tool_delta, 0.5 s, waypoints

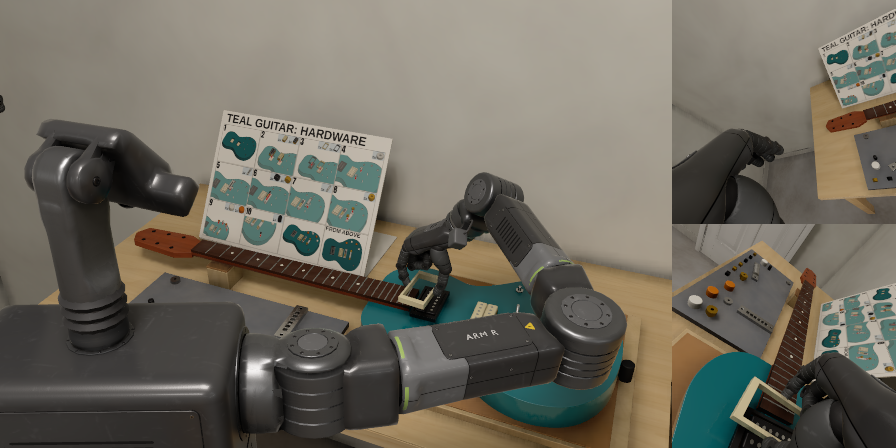R 137 708 979, -1 100 0, -87 -1 50, 26, tips 15 19 124, 15 76 125, 6 45 63, -10 43 56, -22 42 51. L -527 357 921, 1 100 1, -1 1 -100, 96, tips 15 12 123, 21 -106 124, 4 -106 125, -13 -107 122, -28 -104 102. Base. Camera 817, -1 51 86, 100 2 0

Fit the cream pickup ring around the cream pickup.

R471401505501500489485t502522495i502479496m500500500r500500500l501499501 L500500500499499500500 B500500500
